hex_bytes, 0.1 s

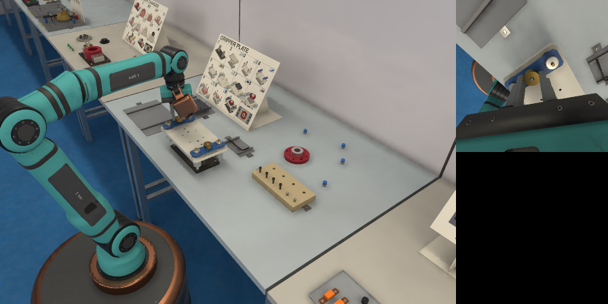R -192 729 1214, 0 100 0, 98 0 19, 27. Base. Camera 1700, 0 59 80, 100 1 0

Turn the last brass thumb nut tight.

800800800800800800FFB800800800
